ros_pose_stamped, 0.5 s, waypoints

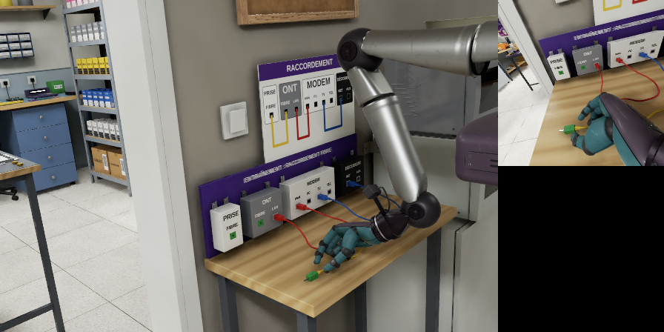R 427 144 31, 29 68 -67, 92 -39 0, 15, tips 15 26 124, 15 68 125, 6 43 74, -10 40 66, -22 39 59. Base. Camera -172 893 522, 71 -65 -26, -69 -72 -8
pose: {position: {x: 0.4266, y: 0.1439, z: 0.0308}, orientation: {x: -0.762, y: -0.505, z: -0.340, w: 0.223}}
gripper: {position: 0.0145}
thumb: {thumb_x: 0.0146, thumb_y: 0.0261, thumb_z: 0.1240}
index: {index_x: 0.0151, index_y: 0.0677, index_z: 0.1252}
middle: {middle_x: 0.0064, middle_y: 0.0435, middle_z: 0.0742}
ring: {ring_x: -0.0096, ring_y: 0.0400, ring_z: 0.0659}
little: {little_x: -0.0217, little_y: 0.0387, little_z: 0.0593}
base: {forward: 0.0000, left: 0.0000, turn_left: 0.000}

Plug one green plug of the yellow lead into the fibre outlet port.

pose: {position: {x: 0.4330, y: 0.1616, z: 0.0130}, orientation: {x: -0.764, y: -0.501, z: -0.340, w: 0.221}}
gripper: {position: 0.0086}
thumb: {thumb_x: 0.0146, thumb_y: 0.0301, thumb_z: 0.1240}
index: {index_x: 0.0152, index_y: 0.0622, index_z: 0.1253}
middle: {middle_x: 0.0063, middle_y: 0.0430, middle_z: 0.0741}
ring: {ring_x: -0.0096, ring_y: 0.0401, ring_z: 0.0657}
little: {little_x: -0.0211, little_y: 0.0389, little_z: 0.0586}
base: {forward: 0.0002, left: 0.0000, turn_left: 0.000}
